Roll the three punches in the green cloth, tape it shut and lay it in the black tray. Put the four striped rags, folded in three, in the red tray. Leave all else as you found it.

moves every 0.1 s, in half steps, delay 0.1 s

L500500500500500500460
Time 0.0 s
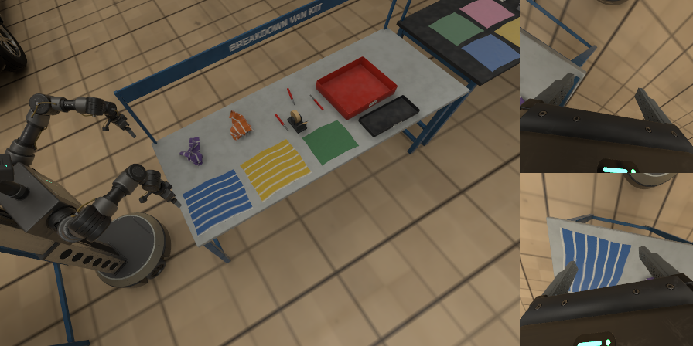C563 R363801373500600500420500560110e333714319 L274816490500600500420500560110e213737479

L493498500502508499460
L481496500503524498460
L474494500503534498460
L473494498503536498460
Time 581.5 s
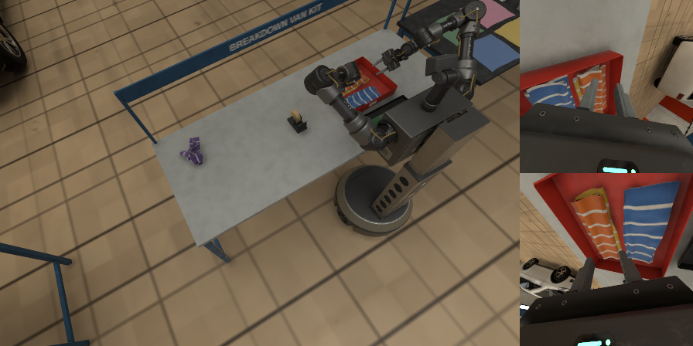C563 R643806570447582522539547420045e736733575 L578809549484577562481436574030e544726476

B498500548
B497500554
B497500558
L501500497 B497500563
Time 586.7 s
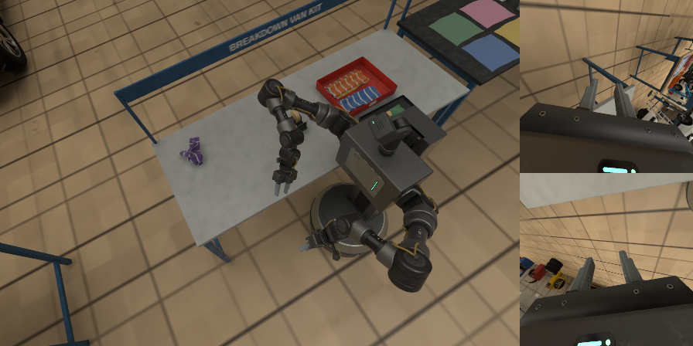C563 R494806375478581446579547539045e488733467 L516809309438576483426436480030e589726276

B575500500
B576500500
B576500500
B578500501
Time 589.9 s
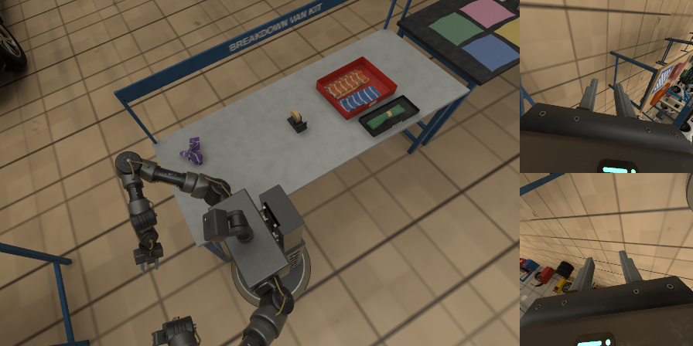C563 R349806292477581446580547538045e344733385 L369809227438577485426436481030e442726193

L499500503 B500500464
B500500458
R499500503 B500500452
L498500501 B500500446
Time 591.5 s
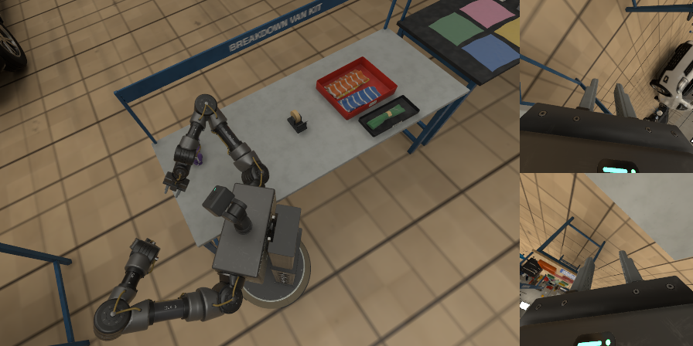C563 R362806386447581476584547473045e422733457 L332809324444577532433436538030e362726249

B500500415
B500500416
B500500416
B500500421
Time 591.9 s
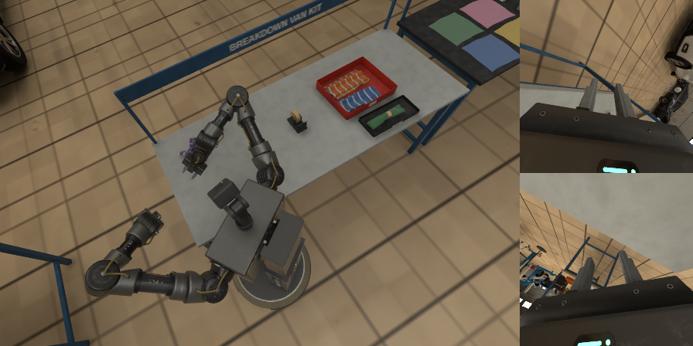C563 R381806412443581490575547453045e458733465 L337809359454577545445436553030e347726279

B500500424
B500500428
B500500431
B500500435
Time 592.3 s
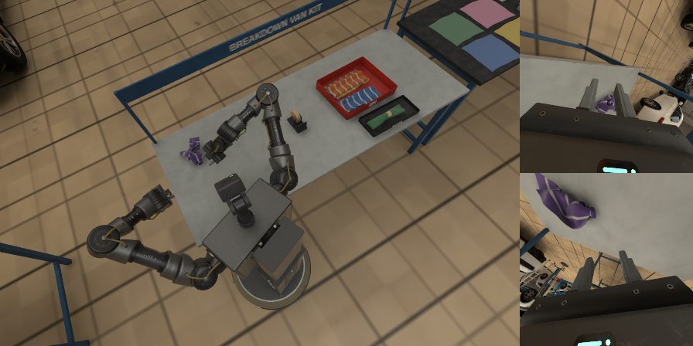C563 R404806430442581503562547437045e490733465 L349809389465577554458436564030e341726309

B500500440
R499500498 L499500498 B500500446
B500500452
B500500458
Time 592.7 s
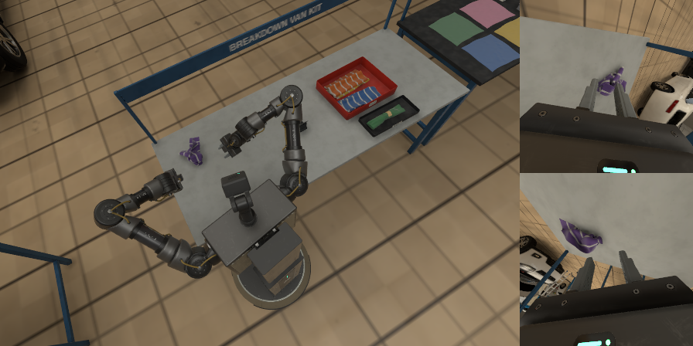C563 R425806441443581514550547427045e516733460 L363809410476577559471436571030e340726333

B500500464
B500500472
L499500498 B500500479
R497500499 B500500485
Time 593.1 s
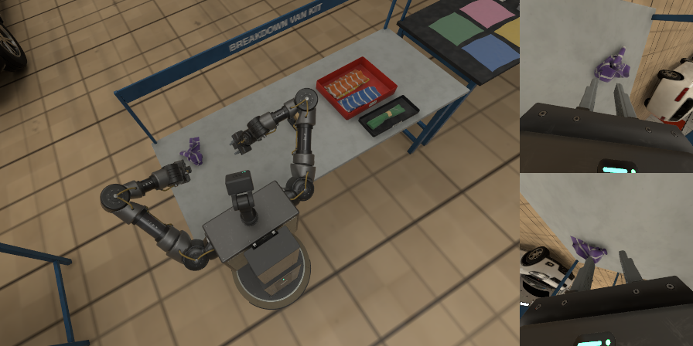C563 R438806445445581520542547422045e530733454 L373809422482577562479436574030e342726347

R496500498 L496500498500498500500 B500500492
hold
hold
hold
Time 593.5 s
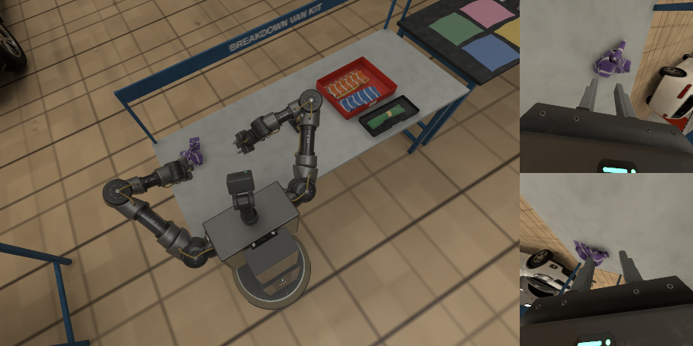C563 R441806446446581521539547421045e533733452 L376809424483577562480436574030e343726351

L499502503502506503500
L497504507506512506500
L495506510510520508500
L493508512511524510500
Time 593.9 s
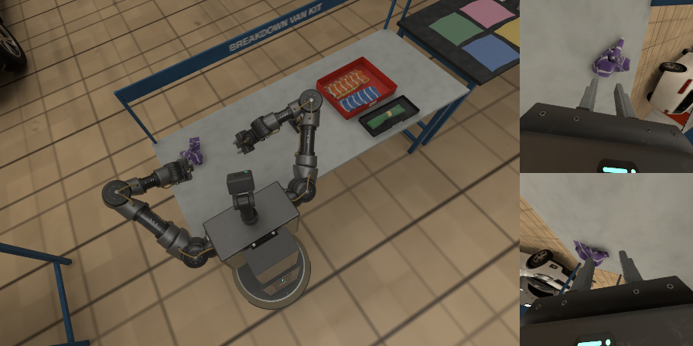C563 R441806446446581521539547421045e533733452 L375810425485575565486433573030e342728350

L493510512512526511500
L494508513512528511500
L495508515512530511500
L494510513512530511500
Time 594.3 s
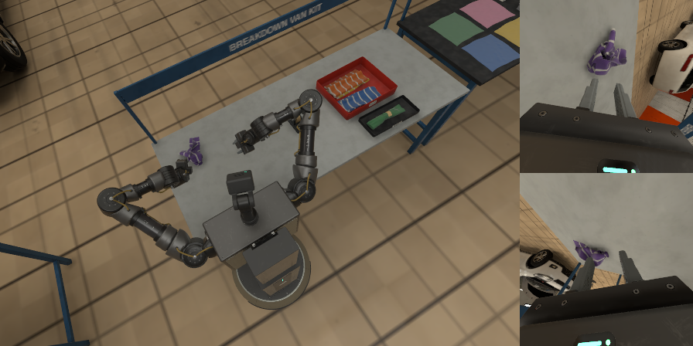C563 R441806446446581521539547421045e533733453 L374811428493568573506427569030e334736346

L494510513513528513500
L495508515515528512500
L497508514514528510500e466554465
L496508512512528511500
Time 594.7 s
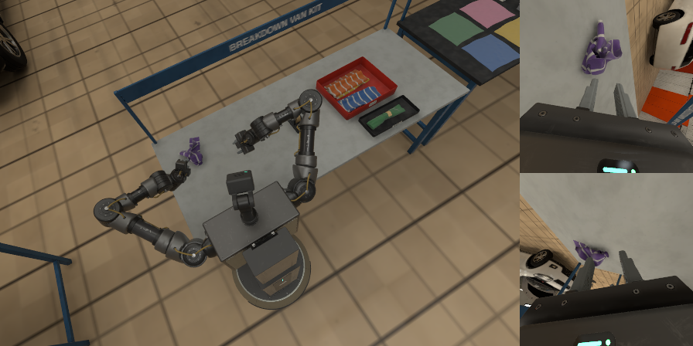C563 R441806446446581521539547421045e533733453 L373814431503561579526423558030e325748340

L495508510512528511500
L497508509512528511500
L495510510515528512500
L496510512515528512500
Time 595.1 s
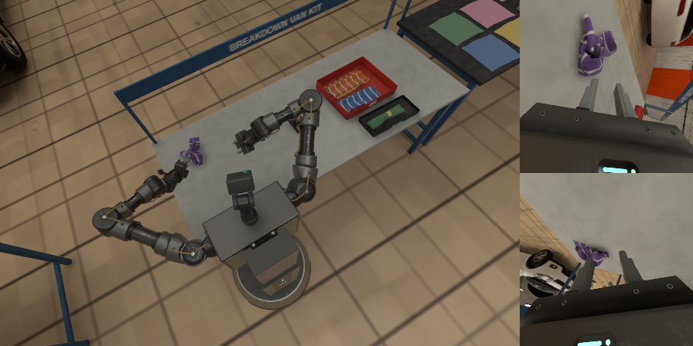C563 R441806446446581521539547421045e533733453 L372815433514555582543422545030e320758333

L495508510512528511500
L495508510512528511500
L497508509515528512500
L497510509515528512500
